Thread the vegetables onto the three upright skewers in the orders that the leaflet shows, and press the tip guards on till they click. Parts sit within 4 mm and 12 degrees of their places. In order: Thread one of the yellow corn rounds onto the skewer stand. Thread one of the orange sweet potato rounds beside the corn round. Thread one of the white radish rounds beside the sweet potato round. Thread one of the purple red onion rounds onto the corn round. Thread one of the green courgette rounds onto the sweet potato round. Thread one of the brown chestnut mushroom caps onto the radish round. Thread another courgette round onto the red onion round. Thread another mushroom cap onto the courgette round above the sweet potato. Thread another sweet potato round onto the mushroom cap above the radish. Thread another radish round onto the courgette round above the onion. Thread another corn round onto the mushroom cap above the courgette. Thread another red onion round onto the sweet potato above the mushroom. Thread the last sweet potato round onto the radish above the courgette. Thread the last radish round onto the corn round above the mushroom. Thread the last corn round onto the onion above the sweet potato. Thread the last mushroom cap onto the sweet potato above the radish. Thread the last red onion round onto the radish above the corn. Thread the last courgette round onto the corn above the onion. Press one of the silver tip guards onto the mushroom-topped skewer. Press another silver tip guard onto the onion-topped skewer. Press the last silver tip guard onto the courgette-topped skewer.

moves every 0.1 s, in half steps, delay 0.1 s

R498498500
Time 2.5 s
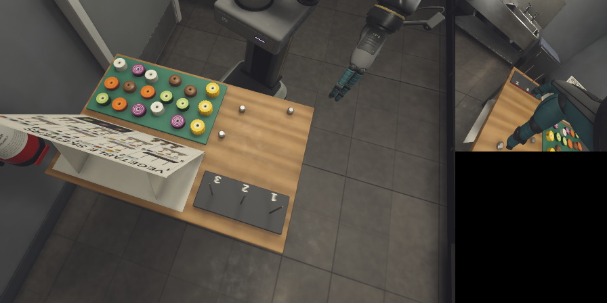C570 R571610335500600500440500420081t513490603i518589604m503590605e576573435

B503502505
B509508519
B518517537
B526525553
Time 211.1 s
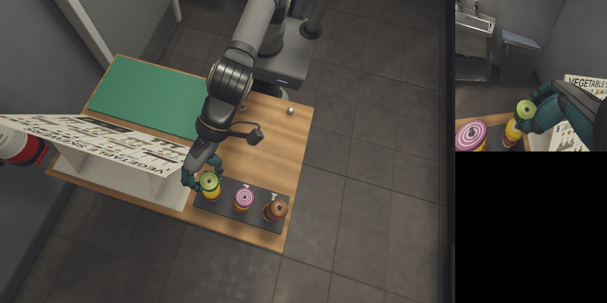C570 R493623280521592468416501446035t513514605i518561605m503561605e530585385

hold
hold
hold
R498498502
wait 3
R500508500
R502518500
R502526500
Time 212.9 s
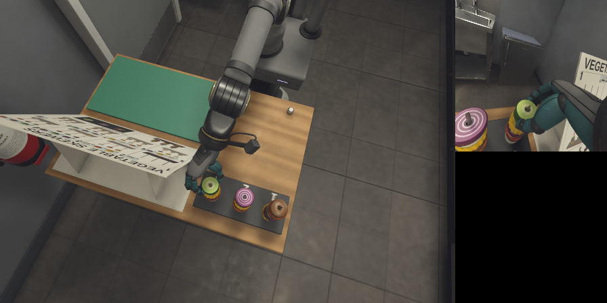C570 R493636280521592467415500447035t513514605i518561605m503561605e531585385

R498510500t500499500i500501500m500501500
Rt500499500i500501500m500501500
Rt500498500i500502500m500502500
Rt500498500i500502500m500502500
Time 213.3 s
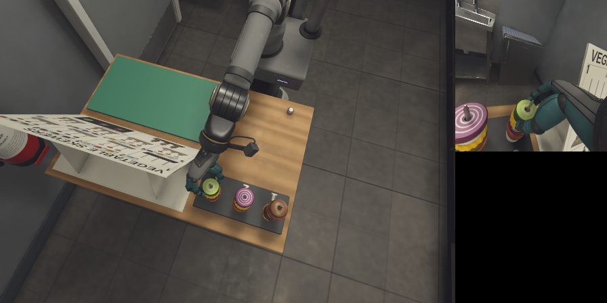C570 R493639280521592467415500447040t512511605i518564605m503563605e531585385

Rt501495500i500506500m500506500
Rt501493500i500509500m500509500
Rt500496500
hold
R500494500
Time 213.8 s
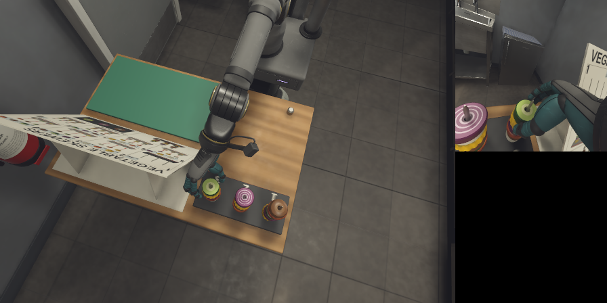C570 R493639280521592467415500447054t513506605i518572605m503572605e531585385

R500476502
R500448502
R500416502500498502500
R507398507504498504500t500503500i500497500m500497500
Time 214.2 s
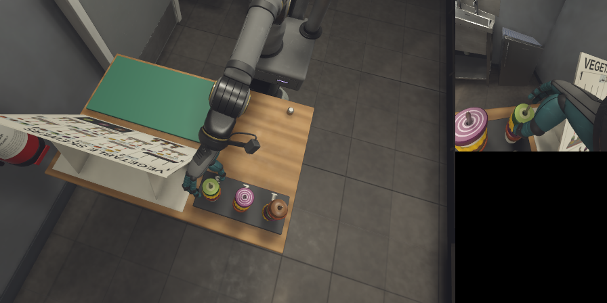C570 R493633280521592467415500447055t512506605i518573605m503572605e531585385

R531410533509496507500t500505500i500495500m500495500
R558438563515494511500
R578468585517492512500t500504500i500495500m500495500
R585488594519492514500t500504500i500495500m500495500
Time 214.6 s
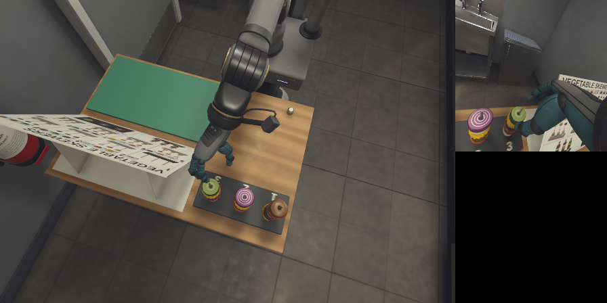C570 R500619287517595473417499444046t512510605i518568605m503568605e533581390

R588504596519492514500t500504500
R587518594521492514500t500500499i500499500m501500500
R585532590521492514500t500504500i500497500m500498500
R583546588521492514500t500502500i500499500m500499500
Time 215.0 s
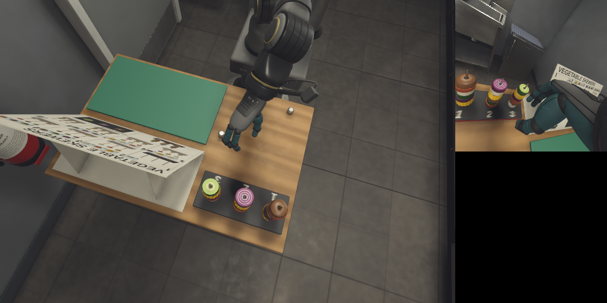C570 R514619302511598483420498441039t513513605i518564605m503564605e539573406

R578558585521492514500t500504500i500497500m500498500
R576566583519492512500t500501500i500501500m500501500
R576570581515494509500m500501500
R574572581511496505500t500499500
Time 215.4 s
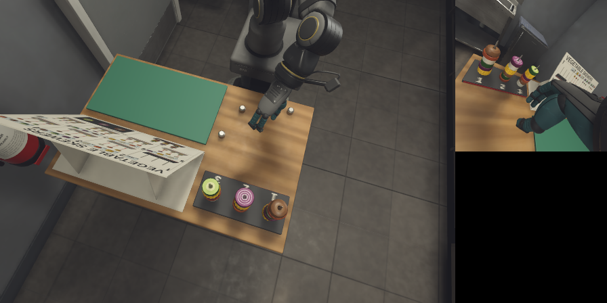C570 R530630320502600497423499436035t513516604i518563605m503563605e541570417

R572574579
R570574580
R570574580
R568572578
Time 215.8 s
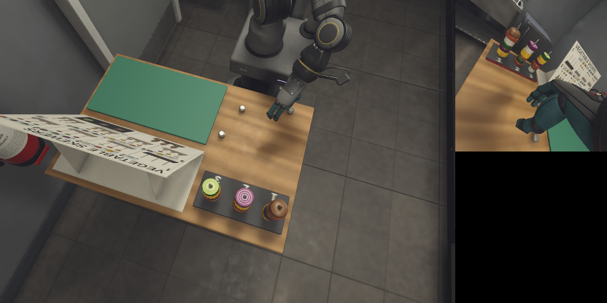C570 R543643335500600499424499435036t513515604i518564605m503564605e540569424

R561566568
R550556557
R536540541
R523524528
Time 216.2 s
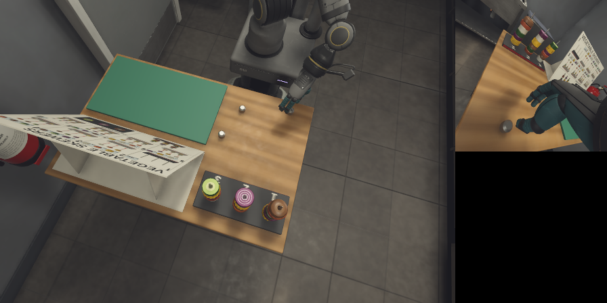C570 R554655347500600499424499435036t513515604i518564605m503564605e540569426

R509512513
hold
hold
hold
hold
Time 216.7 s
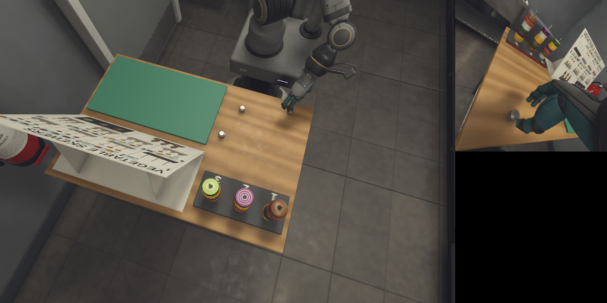C570 R556657349500600500424500435036t513515604i518564605m503564605e541569426

hold
R500498498
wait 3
R498514498
R498530498
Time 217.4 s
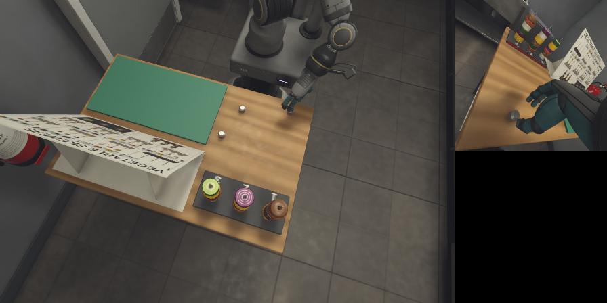C570 R556657349500600500424500435036t513515604i518564605m503564605e541569426

R498542498
R500544498t500503500i500497500m500497500
R500540498t500505500i500495500m500495500
R498534500t500505500i500495500m500495500
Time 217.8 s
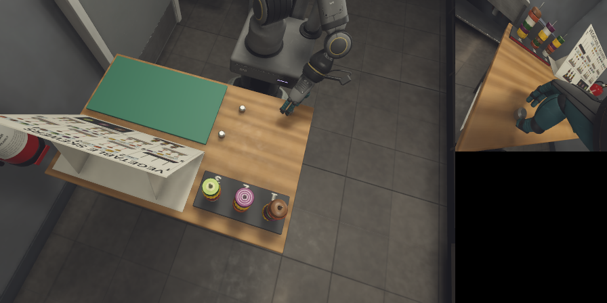C570 R556664349500600500424500435034t513516604i518562605m503562605e543569422

R498520500t500505500i500494500m500495500
Rt500504500i500494500m500495500
Rt500504500i500494500m500495500
Rt500504500i500494500m500495500
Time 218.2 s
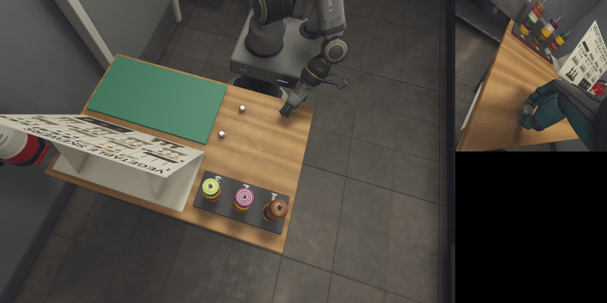C570 R556668349500600500424500435022t513521605i518555606m503556605e544570419

Rt500502500i500494500m500495500
Rt500499500i500499500m500495500
hold
Rt501509498i499494498m500499499
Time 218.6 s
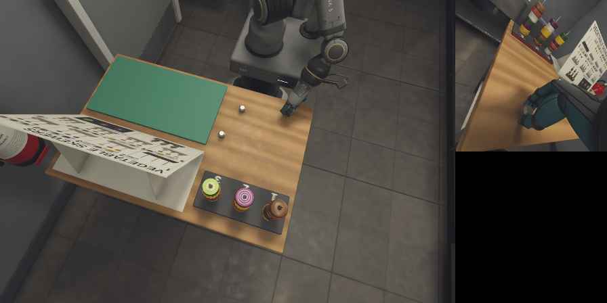C570 R556668349500600500424500435018t513521605i518552606m503551606e544570419

Rt501516496i499490497m500498498
hold
Rm500497498
R498496500t501512497m500496498
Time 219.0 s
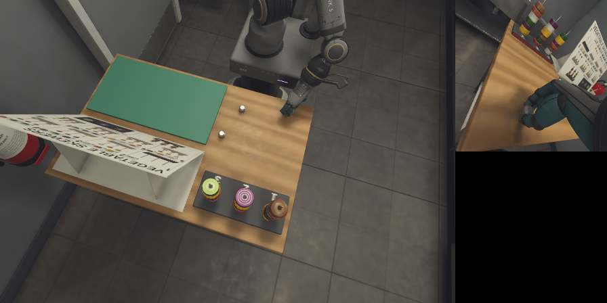C570 R556668349500600500424500435015t513524604i518551606m503552605e544570419

R498478500
R498452498500498500500
R495420486500492500500
R491398473500486500500
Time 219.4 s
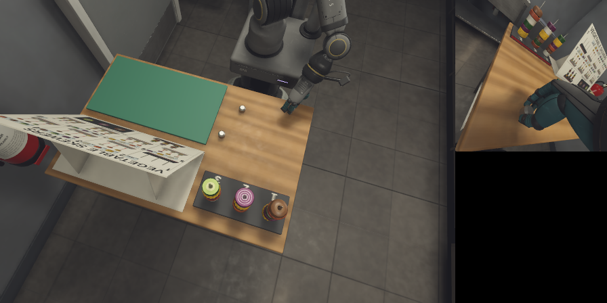C570 R556663349500600500424500435015t512524605i518551606m503552605e543570422

R486386455500480500500
R484386441500476500500t501513497i500491497m501496499
R481392427500474500500t501515496i500490497
R478400418500474500500t502516495i499489496m501495498
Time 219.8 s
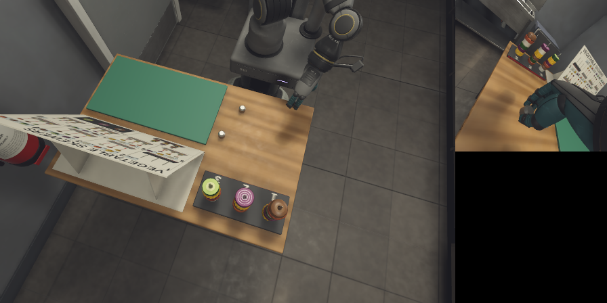C570 R555645342500600500431500427015t512524605i518551606m503552605e539569429

R475414408500476500500t502517495i499488496m500494498
R472426398500474502500
R469444386498474502500
R466456381498474500500
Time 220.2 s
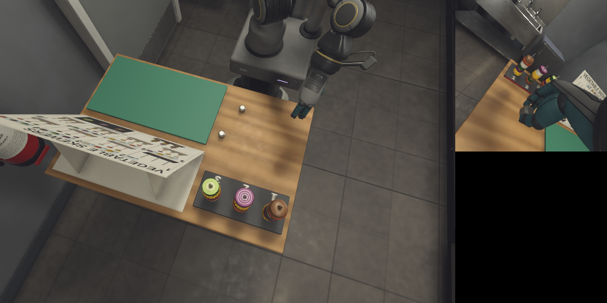C570 R550628324500600501446501416014t512524605i519550606m503552606e540569423

R464470377498474500500
R464478375498474500500
R464486373498474500500
R464492373498474498500
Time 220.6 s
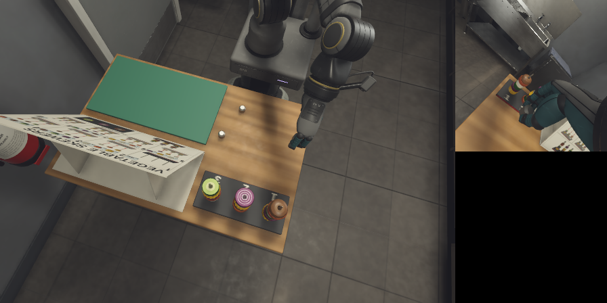C570 R544622302499600501460500408014t512524605i519550606m503552606e543572407

R464498373498474498500
R464500375498476500500
R470504392498480500500
R478506414498484500500
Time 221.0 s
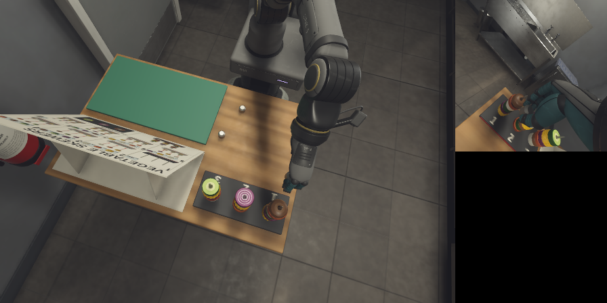C570 R537621279499600501474501403014t512524605i519550606m503552606e541584385

R483508445
R489504473498496498500
Rt503517494m501494497
hold
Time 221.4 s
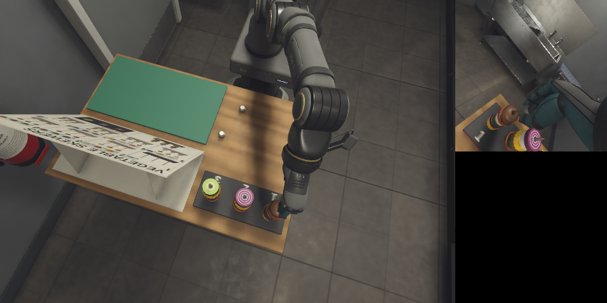C570 R535622270500600500480500402014t512524605i519550606m503552606e538603370

hold
hold
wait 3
R498498502
hold
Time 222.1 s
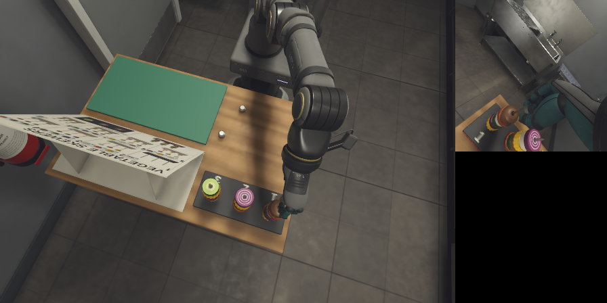C570 R535622270500600500480500402014t513524604i519550606m504552605e538603369

Rt503516495i498488495
hold
hold
R498500500
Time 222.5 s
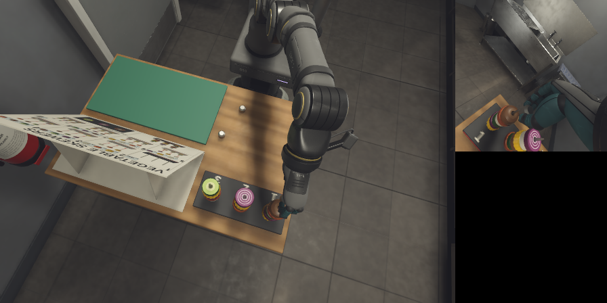C570 R535622270500600500480500402014t513524604i518550606m504551605e538603370

Re499480508
Re499464512
Re500448516
R500500502e500446516
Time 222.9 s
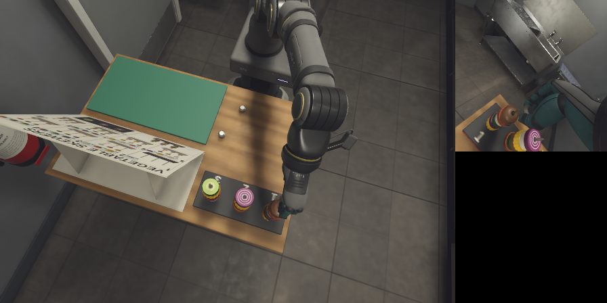C570 R535622270500600500480500402014t513524604i518550606m504551605e538600371

Re500440516
Re501440514
Re501440510
Re501442508
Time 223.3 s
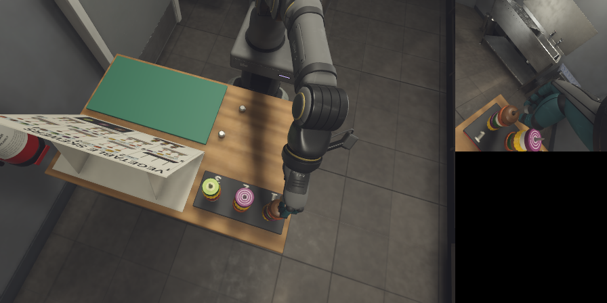C570 R535622270500600500480500402014t513524604i518550606m504551605e538590374

R498498500e501444506
Re500446504
Re500448502
Re500454500
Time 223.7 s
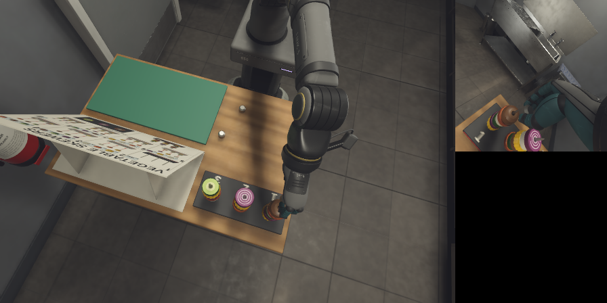C570 R535622270500600500480500402014t513524604i518550606m504551605e538579375

Re500460500
R498498500e500470500
Re500478500
R498496500
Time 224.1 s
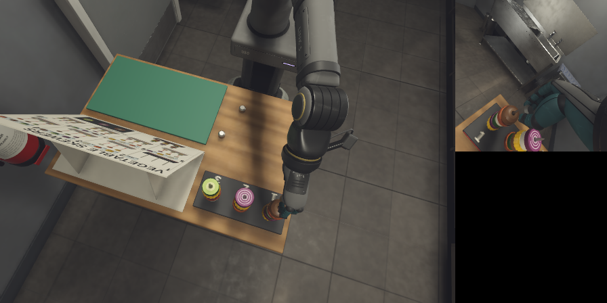C570 R535622270500600500480500402014t513524604i518550606m504551605e538572375

hold
hold
R497498494
R495498488
R494498484
